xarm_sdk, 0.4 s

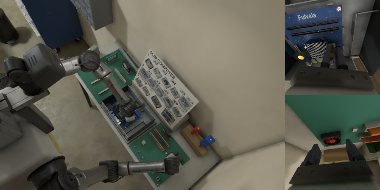R 548 -426 52, 44 -1 -90, 1 100 0, 72. L 473 -47 66, 0 0 -100, -32 -95 0, 14. Base. Camera 218 -375 1254, 32 31 -90, 79 -61 8
right.set_servo_cartesian([548.2, -425.9, 51.7, -180.0, 26.0, 179.3])
right.set_gripper_position(650)
left.set_servo_cartesian([473.5, -46.5, 65.7, 179.9, 0.1, -18.6])
left.set_gripper_position(128)
base.move(0.0, 0.0, 0.0)

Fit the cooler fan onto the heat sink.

right.set_servo_cartesian([548.3, -426.0, 51.9, -180.0, 26.0, 179.3])
left.set_servo_cartesian([473.5, -46.6, 66.7, 179.9, 0.1, -63.0])
left.set_gripper_position(266)
